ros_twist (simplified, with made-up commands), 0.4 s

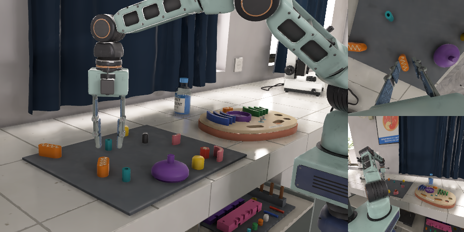R 508 378 93, 0 -1 -100, -69 -72 1, 40. Base. Camera -204 952 400, 63 -73 -25, -75 -66 5

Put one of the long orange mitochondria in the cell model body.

twist: {linear: {x: -0.006, y: 0.043, z: -0.057}, angular: {x: 0.01, y: 0.01, z: 0.05}}
gripper: {position: 0.040}
cmd_vel: {linear: {x: 0.000, y: 0.000}, angular: {z: 0.000}}
